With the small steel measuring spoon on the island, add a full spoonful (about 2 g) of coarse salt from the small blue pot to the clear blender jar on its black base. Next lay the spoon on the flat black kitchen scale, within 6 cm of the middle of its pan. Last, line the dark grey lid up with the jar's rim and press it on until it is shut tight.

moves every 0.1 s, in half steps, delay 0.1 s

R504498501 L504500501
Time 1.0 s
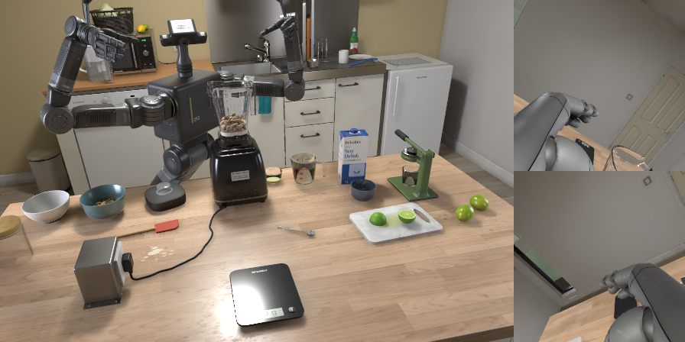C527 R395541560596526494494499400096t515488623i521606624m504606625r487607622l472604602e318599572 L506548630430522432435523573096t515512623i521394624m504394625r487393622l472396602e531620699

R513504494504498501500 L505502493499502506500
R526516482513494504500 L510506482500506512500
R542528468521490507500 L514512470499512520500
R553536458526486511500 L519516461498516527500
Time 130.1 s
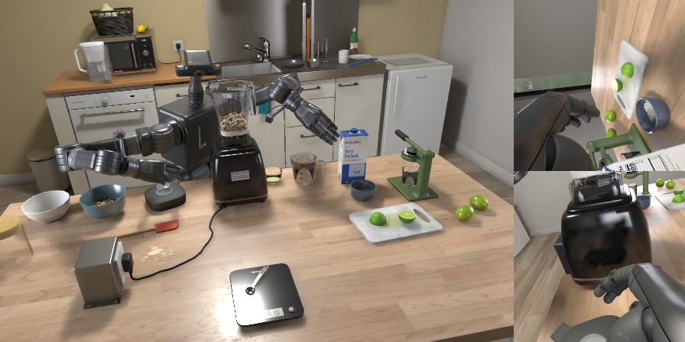C527 R403649556505566575600498495068t515506624i523588626m506588625r490540566l479539560e322635570 L547628572574567511486500599096t516512623i521396625m504394626r487393622l473398604e522608667

hold
R501498504
hold
hold
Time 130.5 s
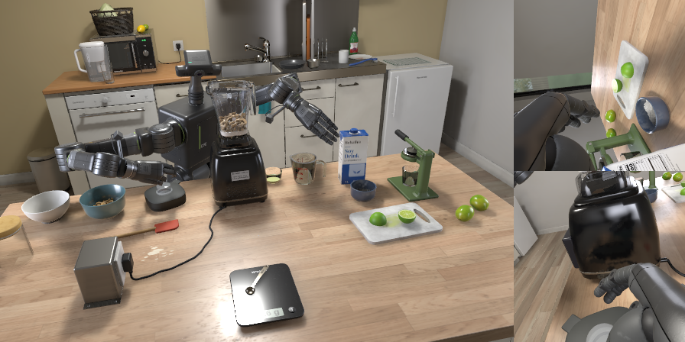C527 R401650558503565576600499497068t515506624i523588626m506588625r490540566l479539560e321636572 L547628572574567511486500599096t516512623i521396625m504394626r487393622l473398604e522608667

hold
R502498502 L500498502
R502500500
hold
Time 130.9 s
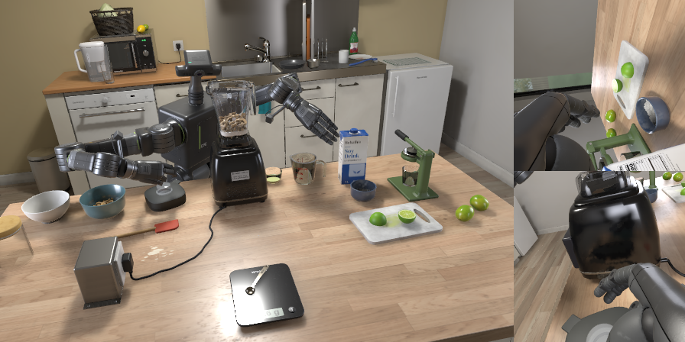C527 R401650558503565576600499497068t515506624i523588626m506588625r490540566l479539560e321636572 L547628572574567511486500599096t516512623i521396625m504394626r487393622l473398604e522608667

R500498502
hold
L500498502
R501508504
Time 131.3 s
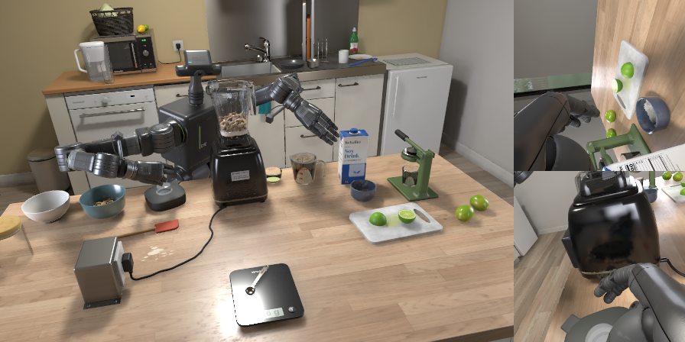C527 R401650558503565576600499497068t515506624i523588626m506588625r490540566l479539560e321636572 L547628572574567511486500599096t516512623i521396625m504394626r487393622l473398604e522608667

R499526504502500502500
R499538504
R501542504
R501536504
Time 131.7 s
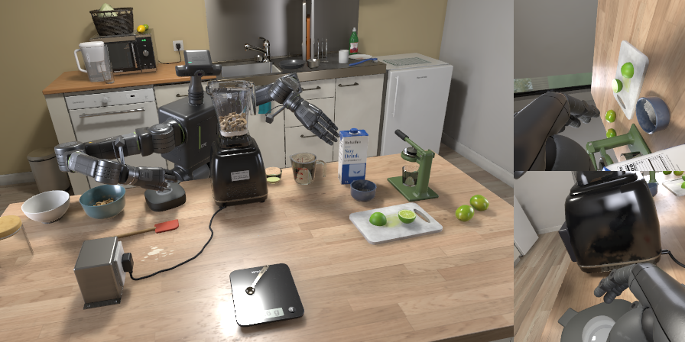C527 R401657558502564577600500497068t515506624i523588626m506588625r490540566l479539560e321636573 L547628572574567511486500599096t516512623i521396625m504394626r487393622l473398604e522608667

R498528502
R498520502
R500514502
R500508502
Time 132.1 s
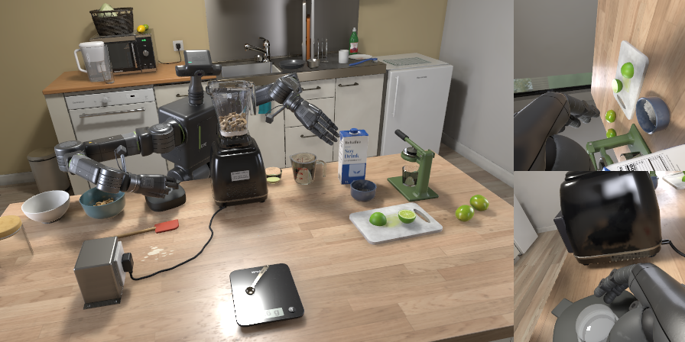C527 R401662558502564577600500497068t515506624i523588626m506588625r490540566l479539560e321636573 L547628572574567511486500599096t516512623i521396625m504394626r487393622l473398604e522608667

hold
hold
Rt500503500m500497500
Rt500505500i500497500m500495500
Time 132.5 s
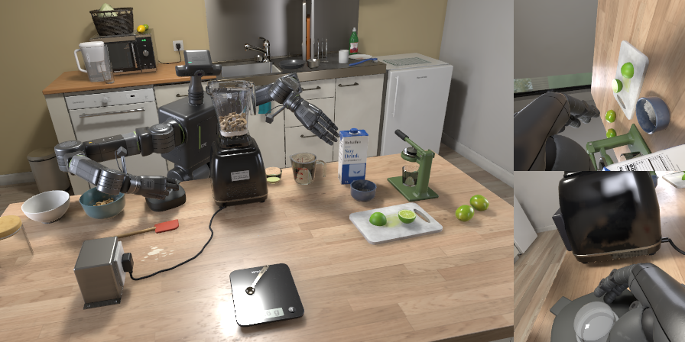C527 R401664558502564577600500497068t515506624i523588626m506588625r490540566l479539560e321636573 L547628572574567511486500599096t516512623i521396625m504394626r487393622l473398604e522608667

Rm500495500
Rt500505500m500495500
Rt500504500i500497500m500495500
Rt500504500m500495500
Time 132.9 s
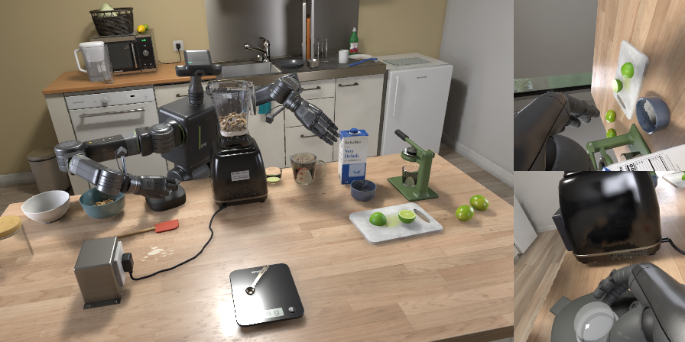C527 R401664558502564577600500497058t515511624i523585626m506582625r490540566l479539560e321636573 L547628572574567511486500599096t516512623i521396625m504394626r487393622l473398604e522608667

Rt500504500i500497500m500495500
Rt500504500i500496500m500495500
Rt500504500i500496500m500499500
Rt500504500i500496500
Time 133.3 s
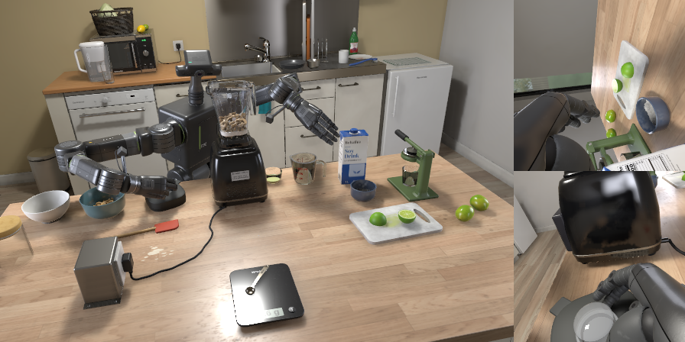C527 R401664558502564577600500497049t515516624i523581626m506578626r490540566l479539560e321636573 L547628572574567511486500599096t516512623i521396625m504394626r487393622l473398604e522608667

Rt500499500i500495500
Ri500495500
Rt500507499i500497499m500496499
Rt502524495i499489498m500488497r500500498l500500498
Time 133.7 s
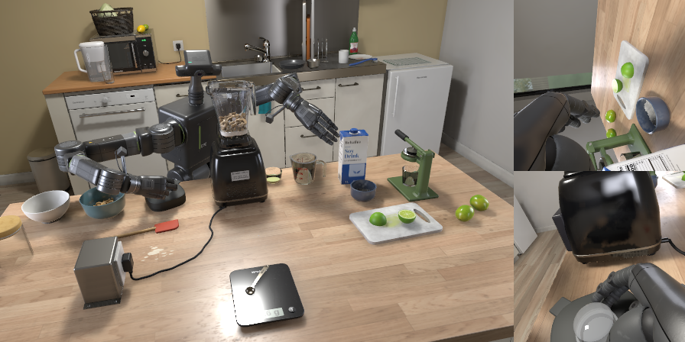C527 R401664558502564577600500497048t515515625i523577626m506579626r490540566l479539560e321636573 L547628572574567511486500599096t516512623i521396625m504394626r487393622l473398604e522608667

Rt503538489i499482496m499482495r500500497l501500497
Rt504540486i498480495m499480493
Rt504540486i498478495m499478493r500500497l501501497
Rr500500497
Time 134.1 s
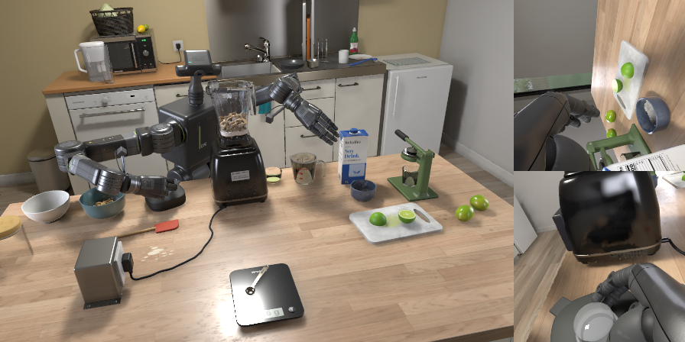C527 R401664558503564577600500497044t515519624i523577625m506578625r490540563l479539557e321636573 L547628572574567511486500599096t516512623i521396625m504394626r487393622l473398604e522608667

Rl501500498
Rr500500497l500500498
hold
Rr500501497l500500498
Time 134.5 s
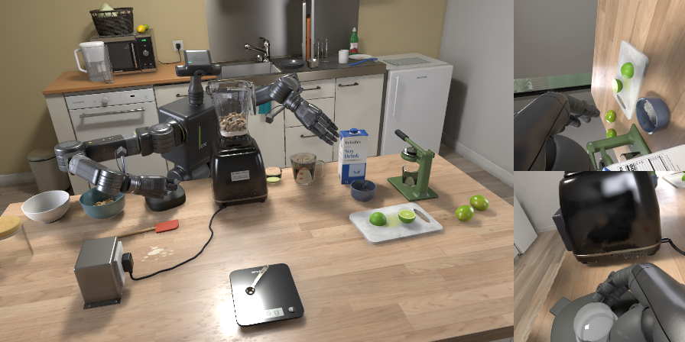C527 R401664558502564577600500497043t515519624i523577625m506578625r490540560l479540554e321636573 L547628572574567511486500599096t516512623i521396625m504394626r487393622l473398604e522608667

R502490502
R504480499r500501498l500501498
R508466497t504537487i498480495m499479493
R513452494t503529492i499484497m499483495r499501498
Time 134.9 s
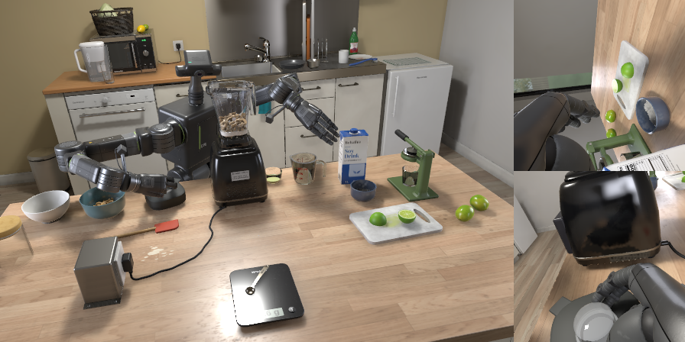C527 R402661558502564577600500497043t515519624i523577625m506578626r490541557l479540552e321636573 L547628572574567511486500599096t516512623i521396625m504394626r487393622l473398604e522608667

R524430487t503530491m500482494l500501499
R535412479t503534489i499481496m500480494r499501499
R541404476500500498500t503538487i498479495m499478493r500502500
R541400478t503540485i498478494m499477492
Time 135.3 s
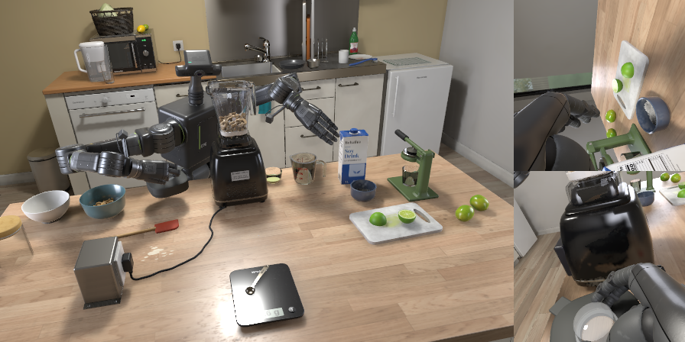C527 R406648554502564577600500497044t515519624i524577625m507578626r490542556l478541551e325635566 L547628572574567511486500599096t516512623i521396625m504394626r487393622l473398604e522608667

R540396482500502498500r500501500
R539396487499504496500i499478495 L501498504
R535394493501506496500
R530392500501508496500
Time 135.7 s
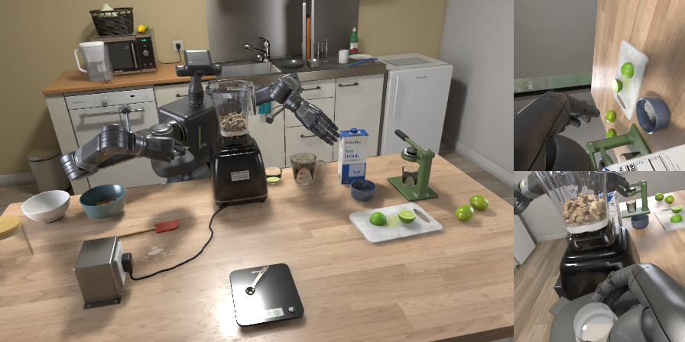C527 R416623549505564576600498495043t515519624i524576625m507578626r490543556l478542551e336636553 L547628572574567511486500599096t516512623i521396625m504394626r487393622l473398604e522608667

R525392507503510495500
R522392515503512495500
R517392524503514495500
R513392533503516495500e561474471 Le495500497
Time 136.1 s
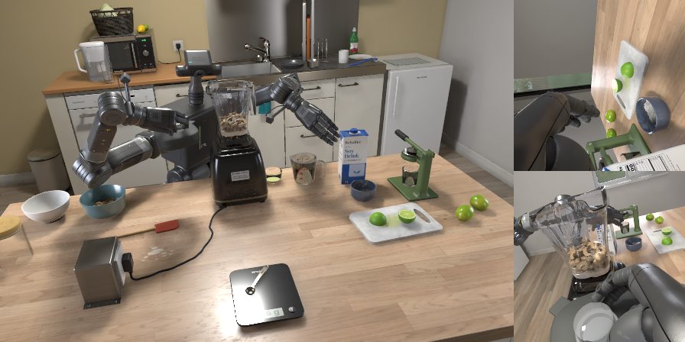C527 R422600551513563577599495487043t515519624i524576625m507578626r490543556l478542551e351635542 L547628572574567511486500599096t516512623i521396625m504394626r487393622l473398604e522608667

R508396541505518495500
R505398550505520495500
R506404558505520495500
R509406563505522495500
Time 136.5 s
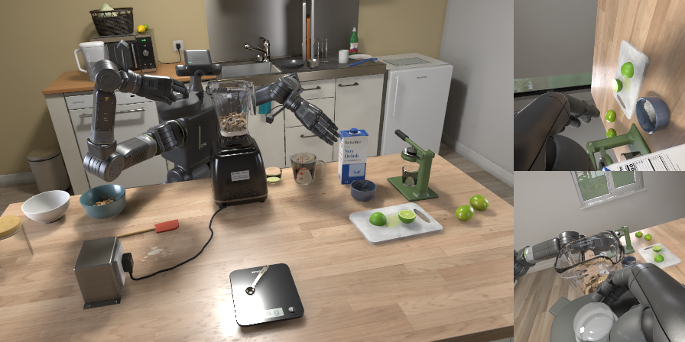C527 R424578559526560576596492473043t515519624i524576625m507578626r490543556l478542551e365628537 L547628572574567511486500599096t516512623i521396625m504394626r487393622l473398604e522608667

R519412564506522497500e541436504
R533416564506522501500
R559430550505516503500
R583446533501510506500
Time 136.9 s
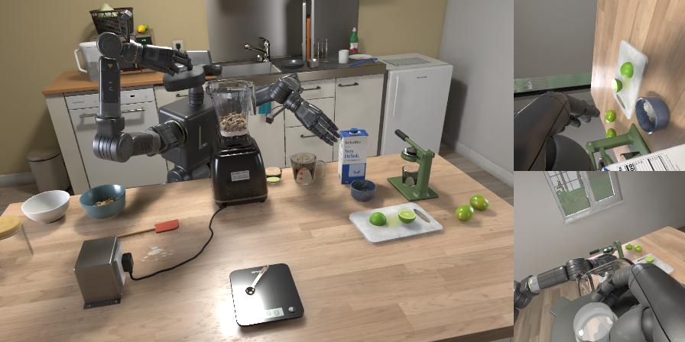C527 R431560572538557573590493458043t515519624i524576625m507578626r490543556l478542551e375613537 L547628572574567511486500599096t516512623i521396625m504394626r487393622l473398604e522609667

R600468506497504508500
R603484486497498506500t505540486
R601496472497492506500
R592504467495490507500e556482510
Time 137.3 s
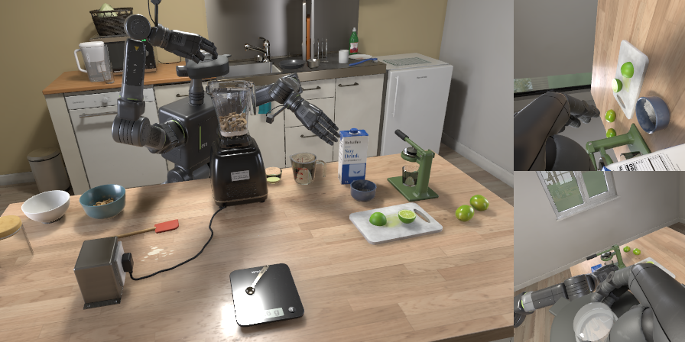C527 R452554572536560571590498457043t515519624i524576625m507578626r490543556l478542551e391602540 L547628572574567511486500599096t516512623i521396625m504394626r487393622l473398604e522609667

R573510472495492507500
R550514481497496505500
R525510490
hold
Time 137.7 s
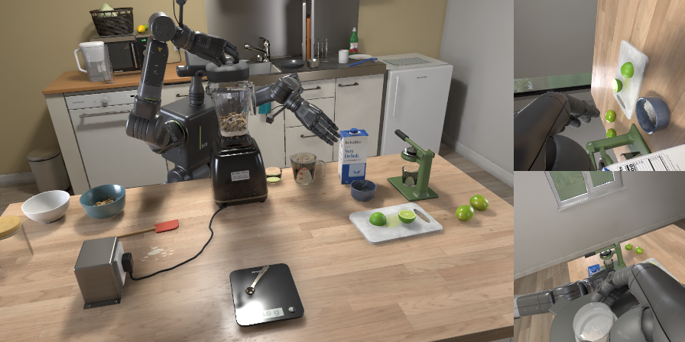C527 R467557565529564571592501462043t516519624i524576625m507578626r490543556l478542551e401599542 L547628572574567511486500599096t516512623i521396625m504394626r487393622l473398604e522608667

R499496504
hold
hold
hold
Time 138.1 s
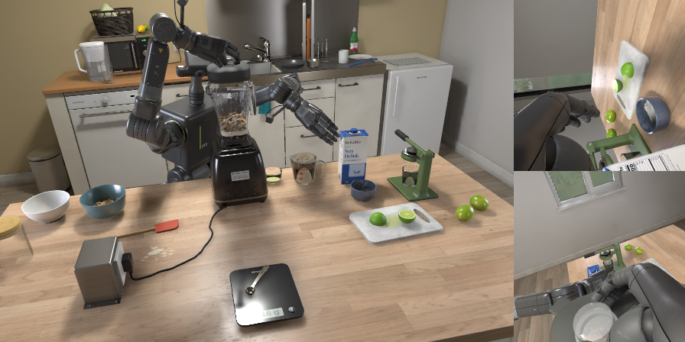C527 R467557565529564571592501462043t516519624i524576625m507578626r490543556l478542551e401600542 L547628572574567511486500599096t516512623i521396625m504394626r487393622l473398604e522608667

hold
R499496504
hold
hold
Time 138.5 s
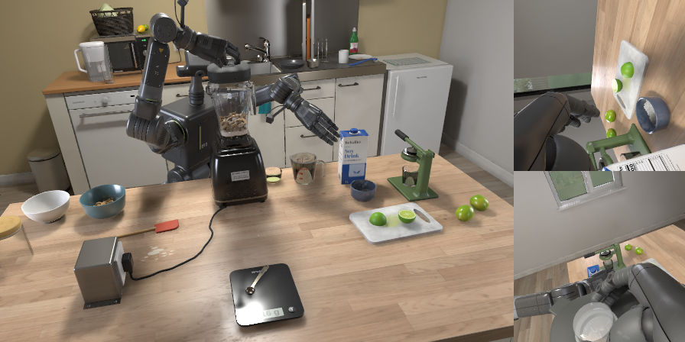C527 R467557565529564571592501462043t516519624i524576625m507578626r490543556l478542551e401600542 L547628572574567511486500599096t516512623i521396625m504394626r487393622l473398604e522608667

R501502510498496498500
R502508516496494499500
R502514512
R499518506
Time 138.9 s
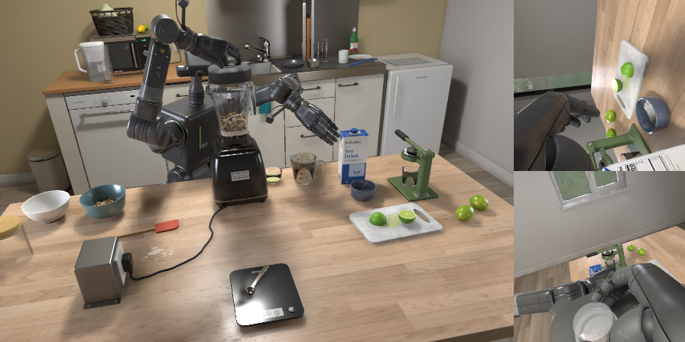C527 R467559567528565571593499464043t516519624i524576625m507578626r490543556l478542551e402600541 L547628572574567511486500599096t516512623i521396625m504394626r487393622l473398604e522608667

R496512499
R493502495
R494498499
R496500503
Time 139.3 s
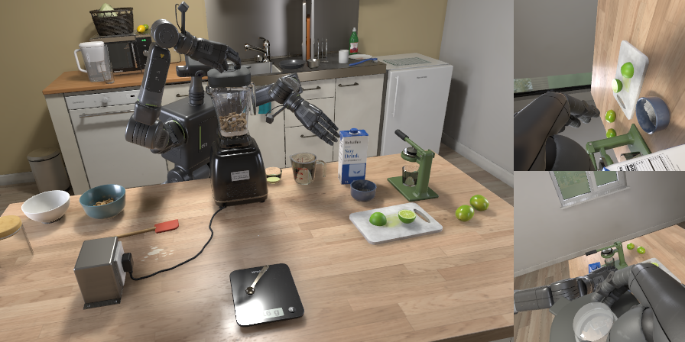C527 R467561566528565571593499464043t516519624i524576625m507578626r490543556l478542551e400603540 L547628572574567511486500599096t516512623i521396625m504394626r487393622l473398604e522608667

R501506504
R501510504
R499514504
R499514504
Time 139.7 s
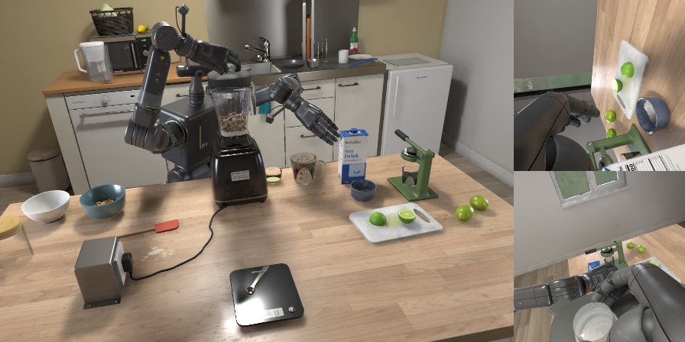C527 R467563566528565571593499464043t516519624i524576625m507578626r490543556l478542551e400604539 L547628572574567511486500599096t516512623i521396625m504394626r487393622l473398604e522608667

R501506504
hold
hold
R499498504498500500500
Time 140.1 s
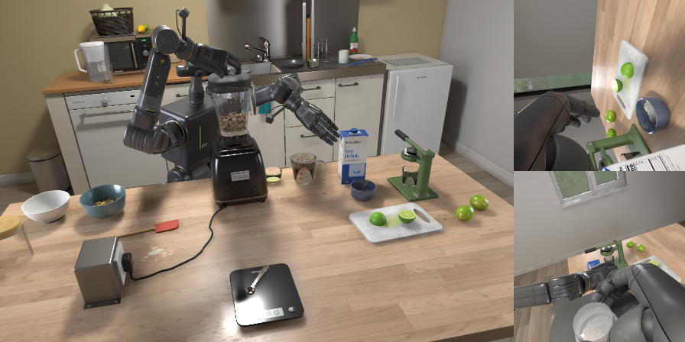C527 R467565566528565571593499464043t516519624i524576625m507578626r490543556l478542551e399606538 L547628572574567511486500599096t516512623i521396625m504394626r487393622l473398604e522608667

R499500504
R501504504
R501508504t502527492i498486497m499485495
Rt500507499i500497500m500496499
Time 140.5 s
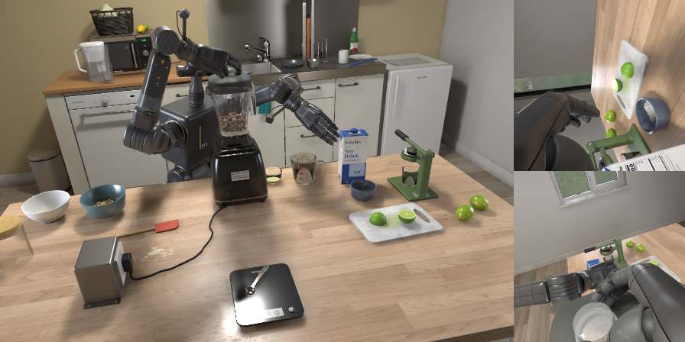C527 R467566566528565570593499464043t516519624i524576625m507578626r490543556l478542551e399607538 L547628572574567511486500599096t516512623i521396625m504394626r487393622l473398604e522608667

Rt500499500i500501500m500501500
Rt500499500i500501500m500502500
Rt500499500i500502500m500503500
Rt500498500i500502500m500503500
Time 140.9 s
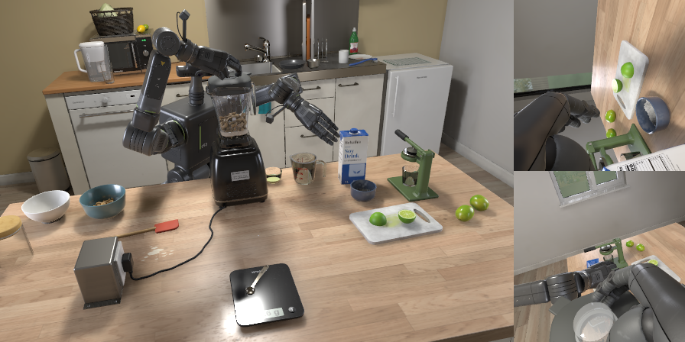C527 R467567566528565570593499464048t515516624i524579626m507579626r490543556l478542551e398607538 L547628572574567511486500599096t516512623i521396625m504394626r487393622l473398604e522608667

Rt500492500i500506500m500506500r500499502l500499501
Rt500487500i500511500m500510500r500498505l501498505
Rt500491500i500507500m500507500r500499504l500499504
Rt500496500i500502500m500502500r500497504l501498504
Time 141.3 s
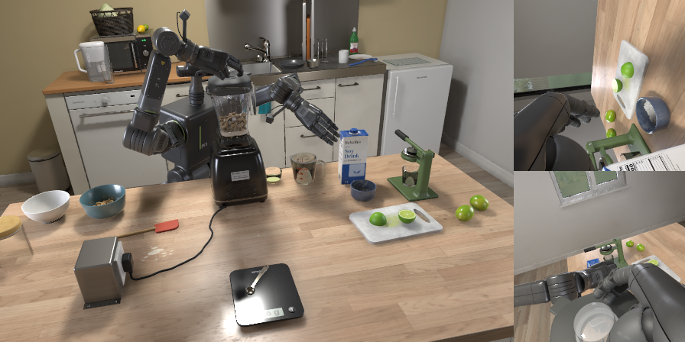C527 R467567566528565570593499464065t515507625i524587626m507588626r490542559l478540554e398607538 L547628572574567511486500599096t516512623i521396625m504394626r487393622l473398604e522608667

R499500504r500498504l501499504
R499506504t500501500
R501510504l500501503
R501514504r500500502l500500501
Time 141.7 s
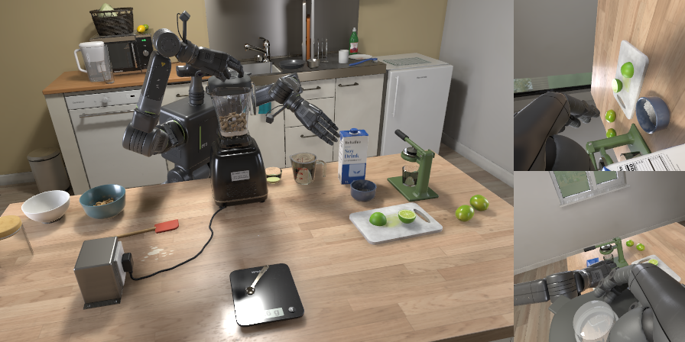C527 R467568566528565570593499464067t515506624i524587626m507588626r490540564l479539558e398608537 L547628572574567511486500599096t516512623i521396625m504394626r487393622l473398604e522608667

R501518504m499500500l500500501
R501522504
R503522506m497498501r500501501
R505520505
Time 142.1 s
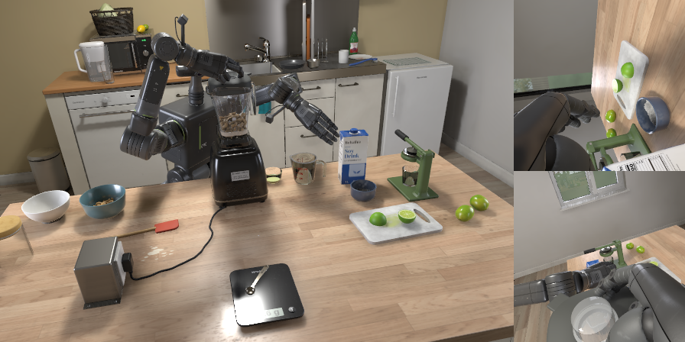C527 R466569566530565570593496464067t517506624i524587626m511590624r490540565l479539559e396611536 L547628572574567510486500599096t516512623i521396625m504394626r487393622l473398604e522608667

Rt497500500m495496501
Rt496500500m494496502 L500498502
Rt495500500m493495502
R505514507
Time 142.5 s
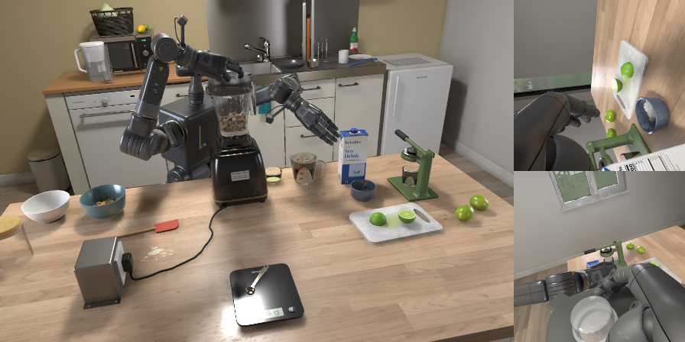C527 R466570566530564570593496464067t518506625i524587626m511589625r490540566l479539559e396611536 L547628572574567511486500599096t516512623i521396625m504394626r487393622l473398604e522609666

R505506507t494500500m493495502
R505496505t497502500m494497501
R503488506t499507500i499498500m497497500r500500499l500500499
R501486506t502515499i499494500m499494499r500500497l501500498
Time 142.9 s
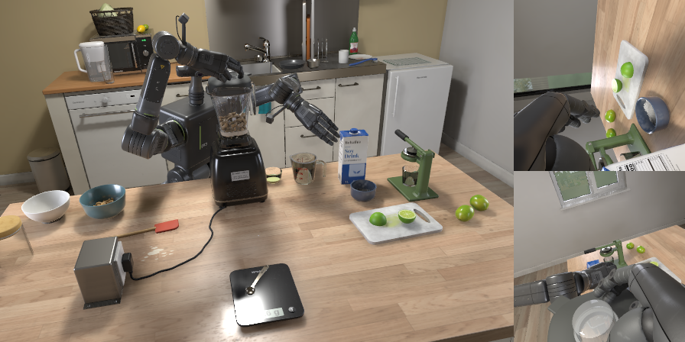C527 R467568566529565570593497464065t514507625i524587626m506587626r490540566l479539559e397610537 L547628572574567511486500599096t516512623i521396625m504394626r487393622l473398604e522609666

R499488504t503528496i499486499m500487497l501500497
Rt504540489i499478497m500479495r500500497
Rt503535489i499481497m500482496r500500497l501500497
Rt504537487i499478495m500478494r500500497
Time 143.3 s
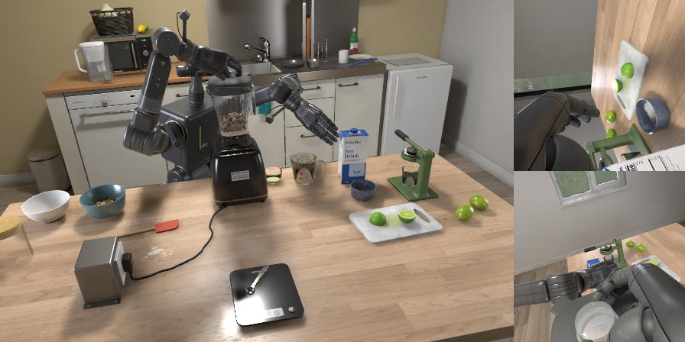C527 R467567566528566570593499464044t514520624i523579625m506580624r490540562l479539556e399608538 L547628572574567510486500599096t516512623i521396625m504394626r487393622l473398604e522608666

R501494504r500500497l500501498
R501492504r500500497l500500498
Rt505538486l500501498
R499492504
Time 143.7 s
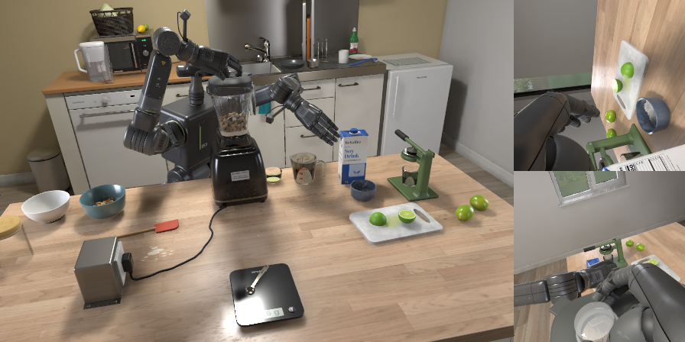C527 R467567566527566570593500464043t514520624i524578625m506579625r490540559l479539553e399607538 L547628572574567511486500599096t516512623i521396625m504394626r487393622l473398604e522608667

Rr500501498l500501499
hold
hold
R499496504m499478493r499501499l500501499
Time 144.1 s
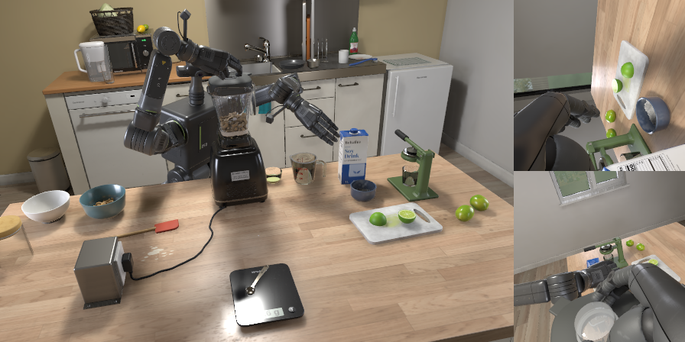C527 R467567566527566570593500464043t514520624i524578625m506579625r490541557l479540552e399607538 L547628572574567511486500599096t516512623i521396625m504394626r487393622l473398604e522608667

R498498502t504526493i498486498m499485496r500501499
Rt501506499i500497499m500496499r500500501l500500501
Rt500499500i500501500m500501500r500499501l500499501
Rt500499500i501501500m500502500
